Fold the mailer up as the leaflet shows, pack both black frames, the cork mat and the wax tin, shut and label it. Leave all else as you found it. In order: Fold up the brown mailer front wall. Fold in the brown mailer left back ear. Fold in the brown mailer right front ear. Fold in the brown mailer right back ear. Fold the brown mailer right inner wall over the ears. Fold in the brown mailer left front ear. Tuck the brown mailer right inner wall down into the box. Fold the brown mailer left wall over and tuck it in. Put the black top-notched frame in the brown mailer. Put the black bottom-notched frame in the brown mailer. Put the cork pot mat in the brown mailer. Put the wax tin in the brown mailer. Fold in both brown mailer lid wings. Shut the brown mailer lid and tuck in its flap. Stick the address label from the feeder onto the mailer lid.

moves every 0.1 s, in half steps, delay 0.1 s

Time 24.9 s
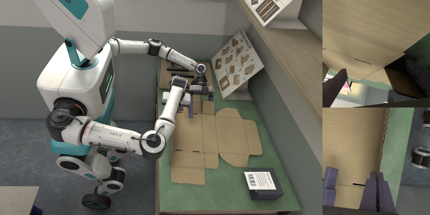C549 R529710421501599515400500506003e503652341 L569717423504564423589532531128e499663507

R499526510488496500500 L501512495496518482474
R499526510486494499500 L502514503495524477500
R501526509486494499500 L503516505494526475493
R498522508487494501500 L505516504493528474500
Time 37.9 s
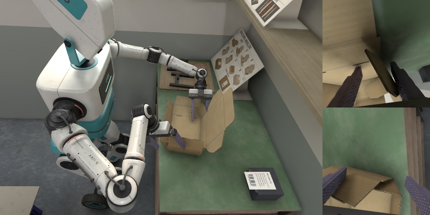C549 R524708373549587492417549526128e487650304 L567722423496555417599489488062e499671501

R496498533488518503467e553488575 L504536502507502503460
R511496519492510502500e531480547 L505538501509502506460
R528492504e508484514 L503536501508502509467
R535490495e498492497 L504536502510500508500
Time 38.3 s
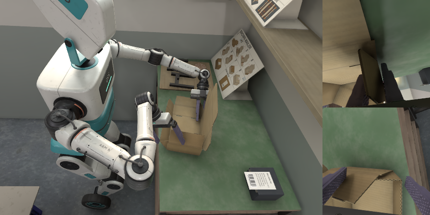C549 R526707377546587482419550531116e494647314 L569722422492555417599494487023e503670493

R534492494 L501536502510500508500
R521496496
hold
hold
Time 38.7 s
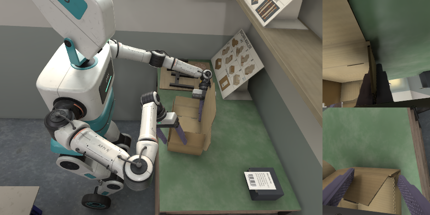C549 R530705376546587482419549530095e494646313 L570722422490556417599498487003e504668488

hold
hold
R511502514501488502500
R517502527503476505500
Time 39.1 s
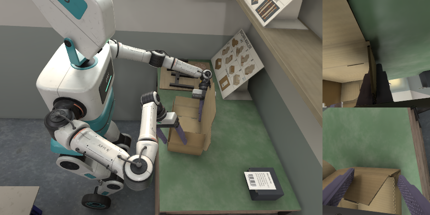C549 R531705377546587484417549528095e494646313 L570722422490556417599498487003e504668489

R520512540506472513500
R518528548506472522511
R513544541507480531500 L498536501
R509552527506490536515
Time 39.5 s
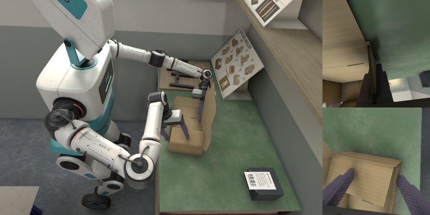C549 R534710385535594495407535514095e495648316 L570722422490556417599498487003e504668488

R505562511497498542500
R502566503491502543500
R497554499491502538500
R498534492493500530500
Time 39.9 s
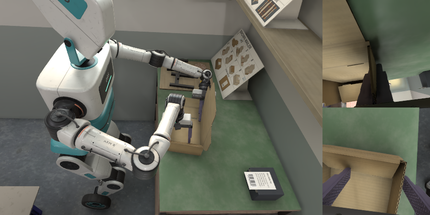C549 R534721388506599490401507513110e499652326 L570722422490556417599498487003e504668488

R498518482494500518500
R499508475
R498502471
R498500471
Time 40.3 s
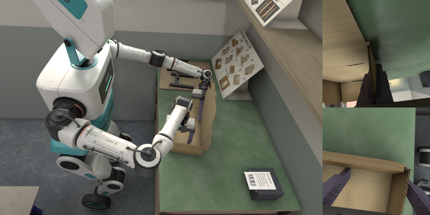C549 R533722383499599488401500513110e498653325 L570722422490556417599498487003e504668488

R499500472
R499502472
R499502468
R498504466
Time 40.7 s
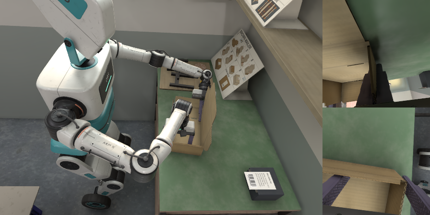C549 R532722379500599490401501510111e497652320 L570722422490556417599498487003e504668488

R497508469
R502514476
hold
hold
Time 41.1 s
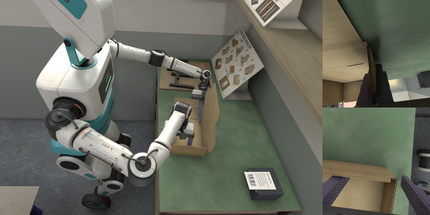C549 R531723377500600491400501509110e496653318 L570722421492556417599498489003e504669490

hold
R513504490495506503500 L495536508507502500500
R520500497495502503500 L496534505505500501500
R522498505496500500500 L499534503505498501500
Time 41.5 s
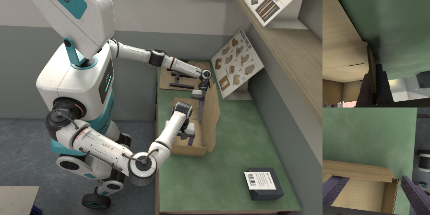C549 R533722377499599490400500509110e496653320 L570722421493556417600499491003e503669491

R522492513500498500490 L500534500505498501500
R514464515513500499500
R506436510525502499488
R504424502521502499500
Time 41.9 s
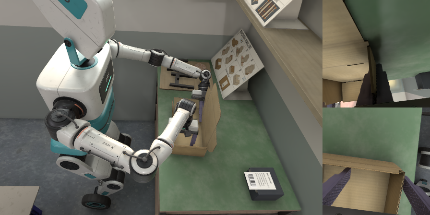C549 R535714380500600499400501508110e496650318 L570722421494556417600500492003e503669492

R506428499
R513450490498500501497
R521476480494500501500 L500534500504500500522
R530498472492500502500
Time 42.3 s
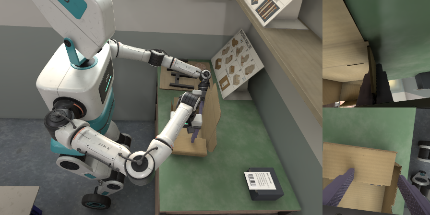C549 R537702378501600501400501508095e495645316 L570722421494556417600500492003e503669492

R532512469492500502500 L498532501504500500540
R525528475 L494516501504502500540
R516542483 L486498504505502501532
R511550487 L492484514509498495500
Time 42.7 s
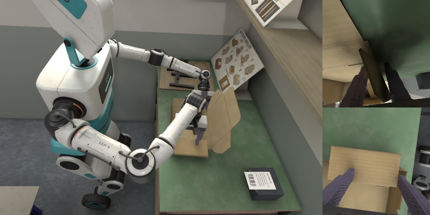C549 R541702375501600499400501507095e495645317 L569722421494557418600500492043e502669494

R511558487 L497480523512498488506
R510556482 L500492535518498480500
L501502544522496475506e473468575
R509550476501506509500 L503506547523494472500e471466572
